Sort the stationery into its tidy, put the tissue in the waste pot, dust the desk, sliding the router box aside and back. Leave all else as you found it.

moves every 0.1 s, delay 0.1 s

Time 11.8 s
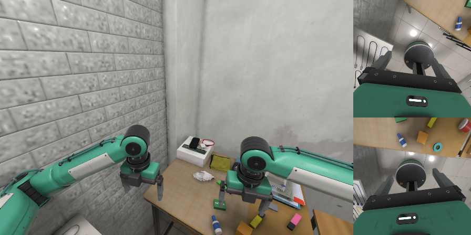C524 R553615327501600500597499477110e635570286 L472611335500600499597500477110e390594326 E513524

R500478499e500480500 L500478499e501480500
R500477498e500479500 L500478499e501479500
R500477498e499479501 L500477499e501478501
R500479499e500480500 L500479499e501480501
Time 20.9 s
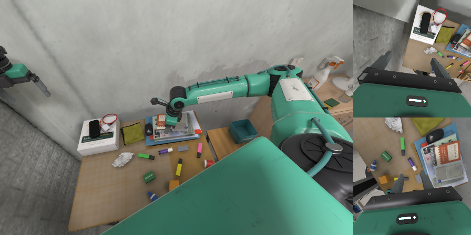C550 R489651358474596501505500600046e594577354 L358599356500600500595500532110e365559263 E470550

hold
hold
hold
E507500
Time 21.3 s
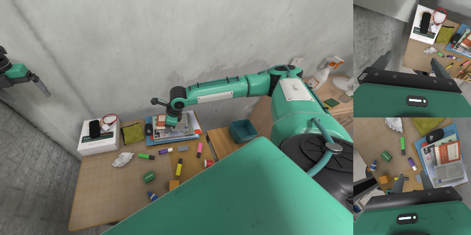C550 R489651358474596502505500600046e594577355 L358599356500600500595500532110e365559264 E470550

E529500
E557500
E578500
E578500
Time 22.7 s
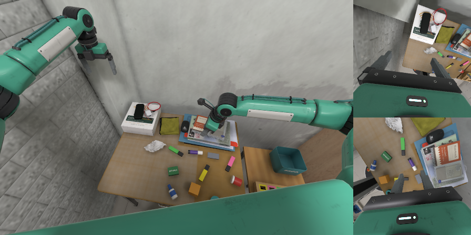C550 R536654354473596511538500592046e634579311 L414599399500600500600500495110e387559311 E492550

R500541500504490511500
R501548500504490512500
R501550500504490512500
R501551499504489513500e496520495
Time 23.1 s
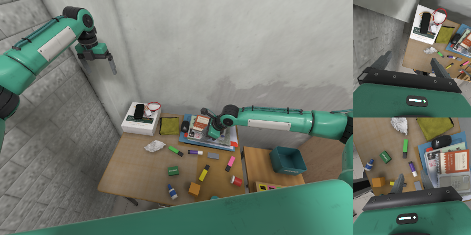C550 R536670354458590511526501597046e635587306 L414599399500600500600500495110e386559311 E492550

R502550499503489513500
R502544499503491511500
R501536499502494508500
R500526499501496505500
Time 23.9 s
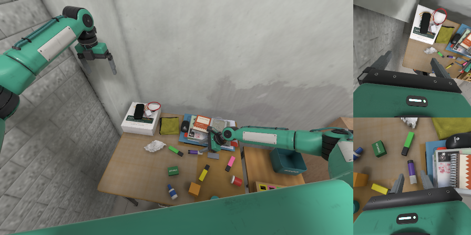C550 R537697354439579505508500600046e630601303 L414598399500600500600500495110e386558311 E492550

R499502498500500500500
hold
hold
hold
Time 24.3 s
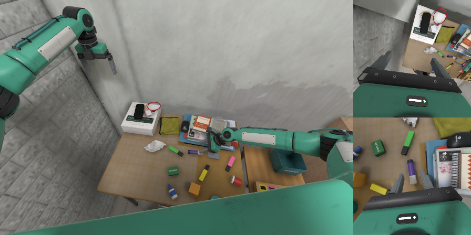C550 R537698354439579505508500600046e630601303 L414598399500600500600500495110e386558311 E492550

R498506499500499500500
R495513498
R493517497
R492516498e487511504
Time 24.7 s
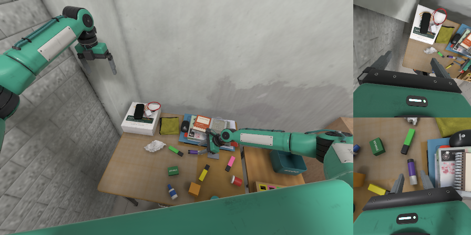C550 R535703353439579504507500600046e627605303 L414598399500600500600500495110e386558311 E492550

R493516498e487511504
R494515500e487511504
R495515499
R495512499
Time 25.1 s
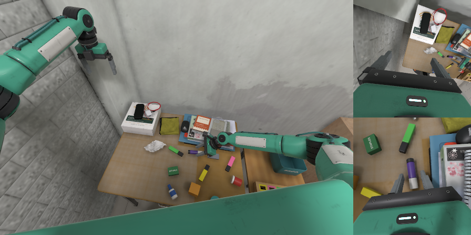C550 R533711353439579504507500600046e623609304 L414599399500600500600500495110e386559311 E492550

R497507499
hold
hold
R499499499500500500468
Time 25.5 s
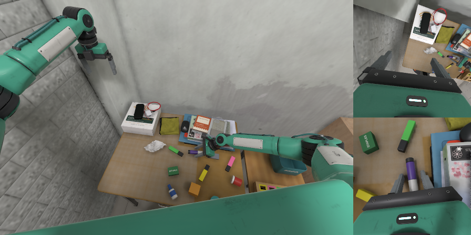C550 R532712353439579504507500600046e621610304 L414599399500600500600500495110e386559311 E492550

hold
hold
hold
R500497499
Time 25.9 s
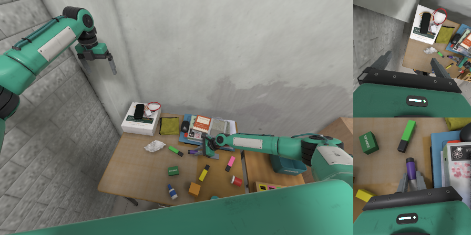C550 R532712353439579504507500600023e621610304 L414599399500600500600500495110e386559311 E492550

R500492499
R500486499
R500480499
R500477498
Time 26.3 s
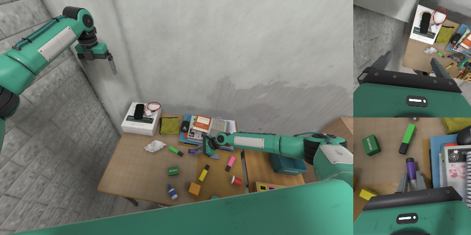C550 R532706353439579505508500600023e624607304 L414599399500600500600500495110e386559311 E492550

R500479499
R500484499
R500491499
R499495499
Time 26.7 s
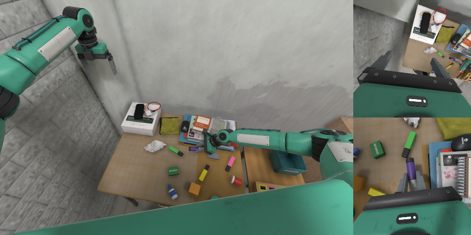C550 R532701353439579504507500600023e626604305 L414599399500600500600500495110e386559311 E492550

hold
hold
R506496496500501496500
R514492493500502491500e505481509
R527491487499502486500
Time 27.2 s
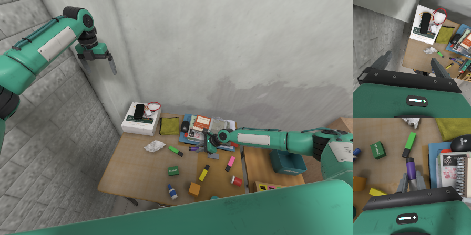C550 R535699352444582505509500600023e628600306 L414599399500600500600500495110e386559311 E492550

R537492481498502483500
R546493477497503482500
R549493476497503481500
R551494476497503481500
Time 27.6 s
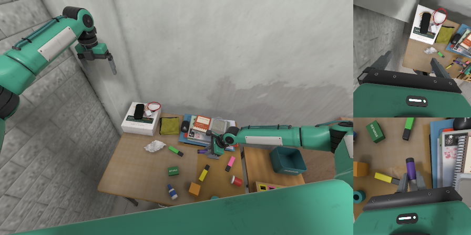C550 R550697345463593505513500599023e636590303 L414599399500600500600500495110e386559311 E492550

R551495476497503481500
R552495475497503481500
R552494475497503481500e513485489
R553494474496503481500
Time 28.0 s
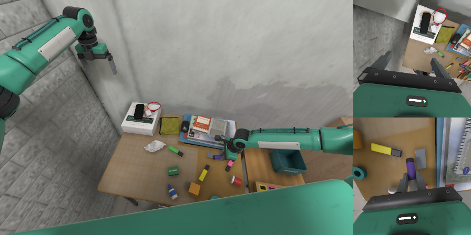C550 R574694334493600502518499598023e643583296 L414599399500600500600500495110e386559311 E492550

R552494474496503481500
R553494473496503481500
R552494474495503482500
R553494473495503481500
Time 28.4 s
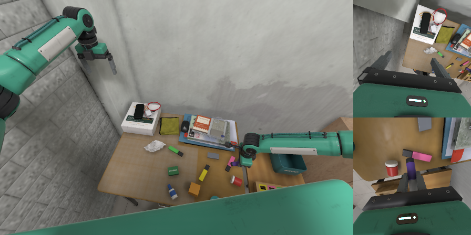C550 R594692325516599497521499598023e648578290 L414598399500600500600500495110e386559311 E492550

R553494473495503481500
R552494473495503481500
R553493473495503481500e506493491
R553493473495503481500e504495493
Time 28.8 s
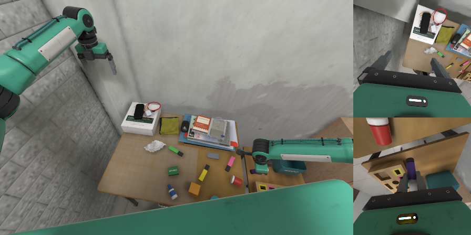C550 R616689314541591489526500597023e652575285 L414598399500600500600500495110e386559312 E492550

R552493474495503482500e504495493
R551494474494503482500
R549494474494503482500
R544496476495503483500
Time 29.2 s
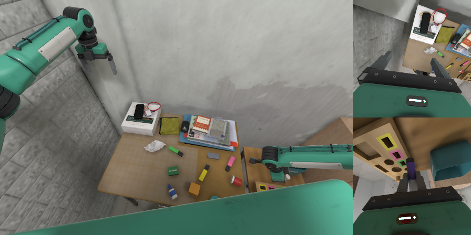C550 R640687303564574479530500595023e653574281 L414599399500600500600500495110e386559312 E492550

R536498480496503486500
R523502488497502490500
R510506493498501494500
R502507497
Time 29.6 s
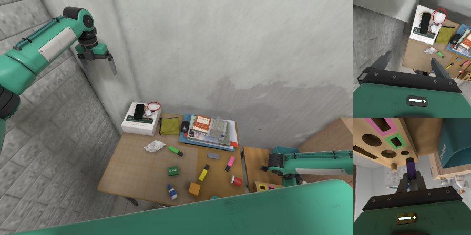C550 R651688297574563474533500594023e653577282 L414599400500600500600500495110e386559312 E492550

R500506499
R499504499
hold
hold
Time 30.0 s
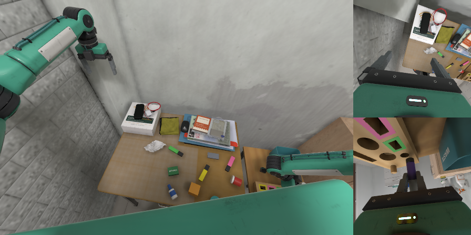C550 R651690297574562474533500594023e652578282 L414599399500600500600500495110e386559312 E492550

hold
R499499500
R499499499
R497501496
R495502493
R495504493499499499500
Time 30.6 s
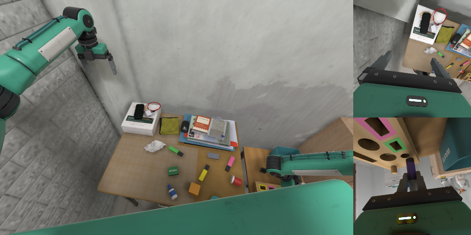C550 R651691296574562474533500594023e652579283 L414599399500600500600500495110e386559312 E492550

R496505494
R498505496
R499504498
R499503499
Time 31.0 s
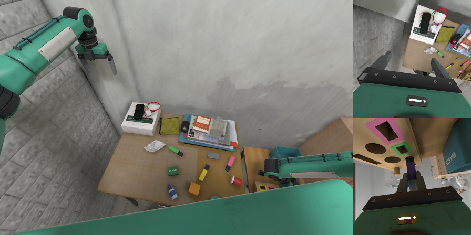C550 R650693294575561474533500595023e651581284 L414599399500600500600500495110e386559312 E492550

R499504499
R499507499
R499511499
R499513500
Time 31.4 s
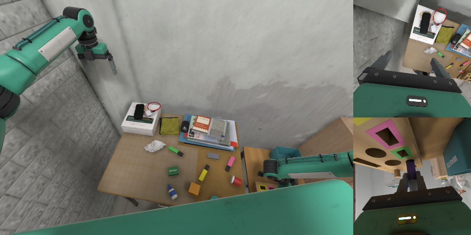C550 R650696294575561474533500595023e649583285 L414599400500600500600500495110e386559312 E492550

R499512499e493508509
R500506499
hold
R499500499
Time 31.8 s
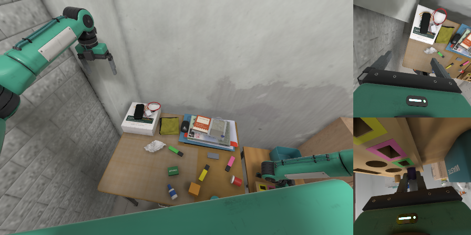C550 R650700294575561474533500595023e648585287 L414599399500600500600500495110e386559312 E492550

hold
R499500499500500500510
R499500499500500501506
R499498500
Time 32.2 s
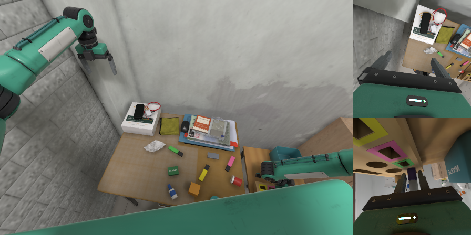C550 R650701294575561474533500595033e647585287 L414599399500600500600500495110e386559312 E492550

R495491501
R490484502
R487479503
R484478505
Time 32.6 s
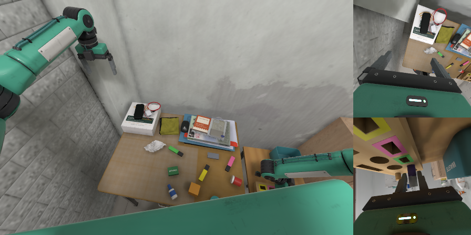C550 R646695296574561474533500595029e649583287 L414599399500600500600500495110e386559312 E492550

R475481507501501500500
R464485509501502501513
R453491512501503502500
R448497513501503502512e481515526
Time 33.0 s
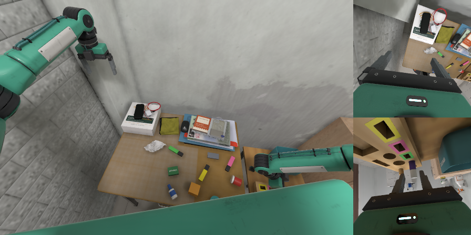C550 R633689300573563473535500594042e647583290 L414599400500600500600500495110e386559312 E492550

R446500513501503502500e477518528
R445501513501503503511e475519527
R446503512500503503500e473519526
R445504513501503503500
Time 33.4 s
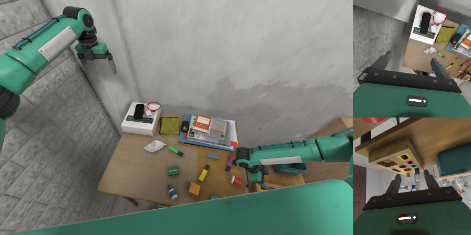C550 R610690306569566471539500592064e637591301 L414599399500600500600500495110e386559311 E492550

R445505513501503503500
R447507512501503503500
R451507511501503502500
R457507510501503502500
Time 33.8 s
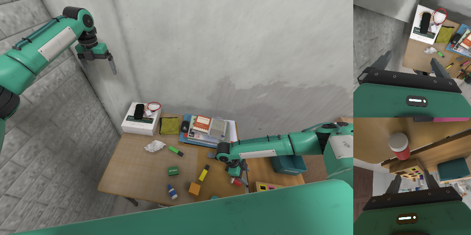C550 R586694312565569469543500590064e624600309 L414599399500600500600500495110e387559311 E492550

R469507507
R480507504501501502500e483507509
R490506502
R496505501
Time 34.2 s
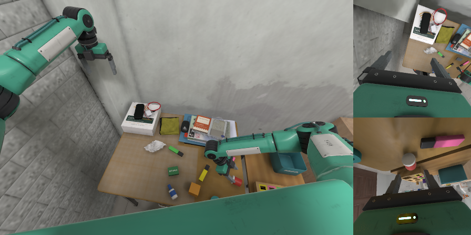C550 R578697314563571468545500590064e617603313 L414599399500600500600500495110e386559311 E492550

R499504499
hold
R500500499
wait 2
R501506497
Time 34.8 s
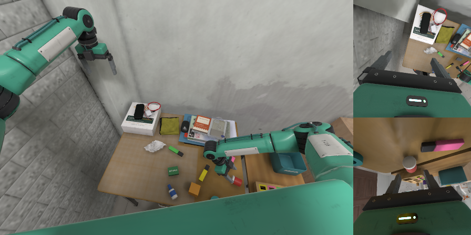C550 R578698314563571468545500590064e617604313 L414599399500600500600500495110e386559311 E492550

R503513495
R504517494
R505516495
R505516495500499500500
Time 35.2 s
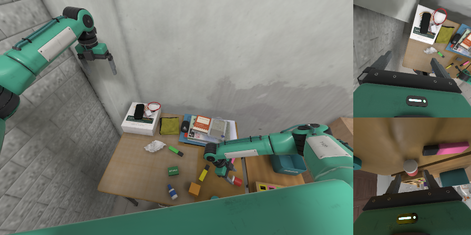C550 R580703312563571468545500590064e616607312 L414599399500600500600500495110e386559311 E492550

R506515496
R505514497
R505512497
R503507497
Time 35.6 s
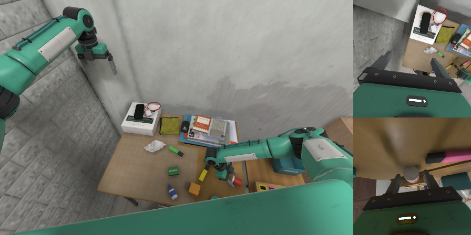C550 R582710311564571469544500590064e614610310 L414599399500600500600500495110e386559311 E492550

hold
hold
R500499500500500500468
R500499500
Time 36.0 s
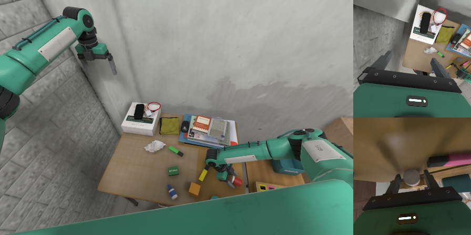C550 R583711311564571469544500590062e615610310 L414599399500600500600500495110e386559311 E492550

hold
hold
R500498499
R500493499
R500487499
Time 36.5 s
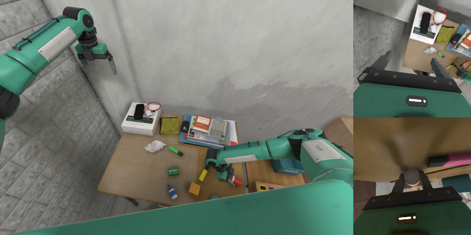C550 R583711311564570469544500590042e615610310 L414599399500600500600500495110e386559311 E492550

R500480499
R500477499
R500479499e506489504
R500484499e504491504
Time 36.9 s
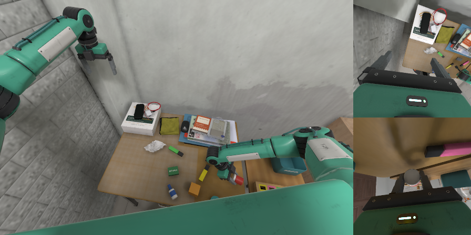C550 R583703311563571469544500590042e619605311 L414599399500600500600500495110e386559311 E492550

R500491499
R500496499
hold
hold
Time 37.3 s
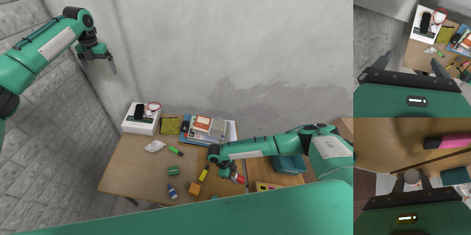C550 R582699311564571469544500590042e619604311 L414599399500600500600500495110e386559311 E492550

R501496498502504503500
R503492496504508507500
R508491493506512510500
R511492491507513511500
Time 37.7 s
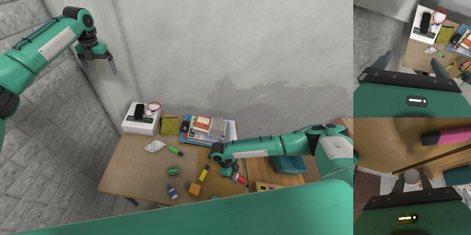C550 R585697309552579466555500584042e627600307 L414599399500600500600500495110e386559311 E492550

R513494490508514511500
R514494490508514510500
R515495490509514510500
R516495491509514510500
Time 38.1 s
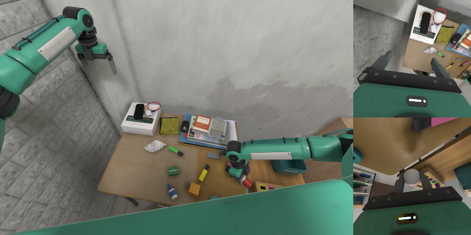C550 R591695305533589469570499571042e640592296 L414599399500600500600500495110e386559311 E492550

R516495491510514509500
R516495491510514509500
R516496490511514508500
R517496492511514508500
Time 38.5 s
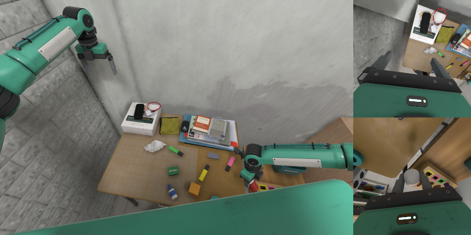C550 R597694302517596476582499557042e651582283 L414599399500600500600500495110e386559312 E492550

R518496492512514507500
R517496492512514507500
R517496491512514506500
R518496491512514505500
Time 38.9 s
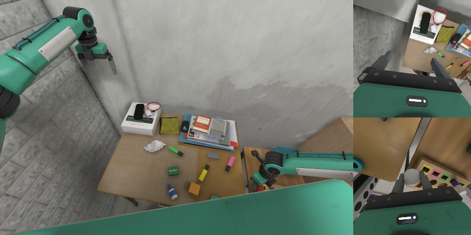C550 R604692299504600491592499539042e657571271 L414599400500600500600500495110e386559312 E492550

R519496492513514504500
R519497492513514504500
R519497492513514503500
R519497492513514502500
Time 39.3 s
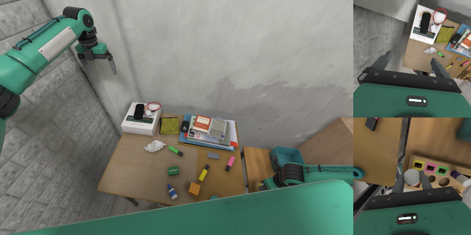C550 R612692297499600510598499520042e660562263 L414599400500600500600500495110e386559312 E492550

R520497492513514502500
R520498492513514501500
R521498492514514500500
R521498491514514499500
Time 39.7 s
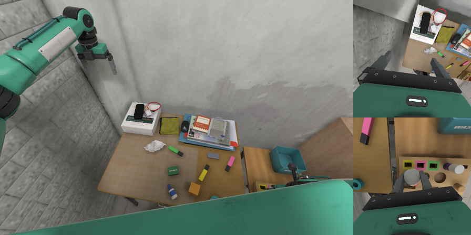C550 R621691294501596529600499500042e661557259 L414599400500600500600500495110e386559312 E492550

R522498492513514499500
R522498492513514498500
R522498492514514498500
R521498493514514497500
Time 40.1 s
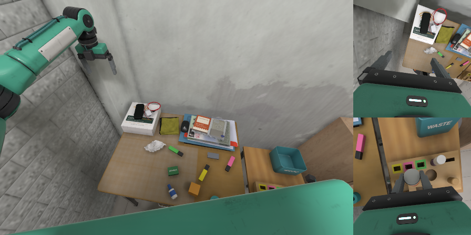C550 R631690291511588546598499480042e661557258 L414599400500600500600500495110e386559312 E492550

R522499493513514496500
R522500492513514495500
R522502492513514495500
R520504492512514495500
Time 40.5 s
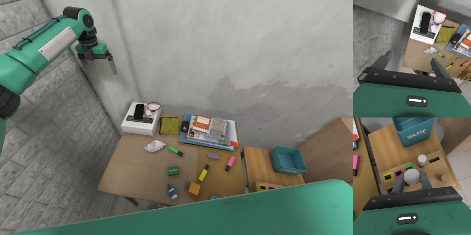C550 R640691288526577558592499461042e661563260 L414599400500600500600500495110e386559312 E492550

R513506495508510496500
R507509497505506497500
R502509498
R500506498
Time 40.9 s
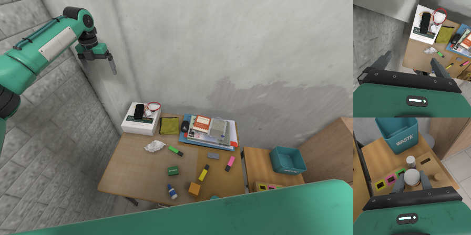C550 R644695287535571562587499451042e659570263 L414599400500600500600500495110e386559312 E492550

R500503499e498504506
R500502499e499502504
Re499502503
hold
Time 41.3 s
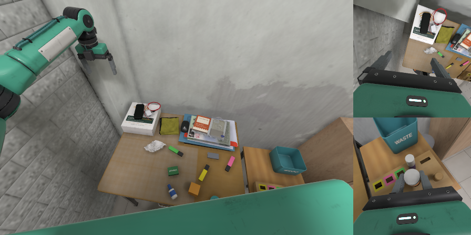C550 R644696286535571561587499451042e659572264 L414599400500600500600500495110e386559312 E492550

hold
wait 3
R498498499
hold
hold
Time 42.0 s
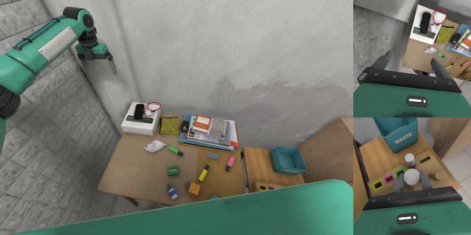C550 R644696287535571562587499451042e659572264 L414599400500600500600500495110e386559312 E492550

hold
R501500499501500499500
R502501499
R501502499
R499503499
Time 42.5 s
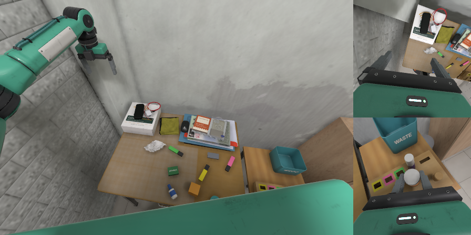C550 R644696287535570562587499451042e659573264 L414599400500600500600500495110e386559312 E492550

R499505499
R500507499
R500508499
R499509499
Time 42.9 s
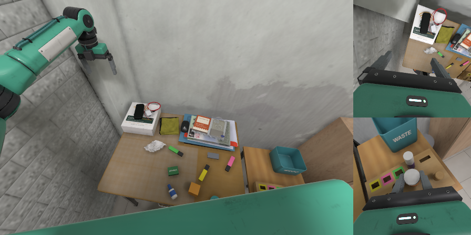C550 R644699287535570562587499451042e658576266 L414599400500600500600500495110e386559312 E492550

R499506499
hold
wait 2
R499499499500500500510
R499499499500500500505
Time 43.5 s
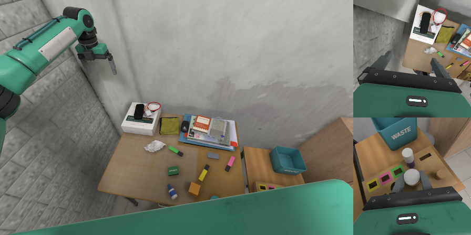C550 R644701287535570562587499451042e657577266 L414599400500600500600500495110e386559312 E492550

hold
hold
R499495497
R496487493
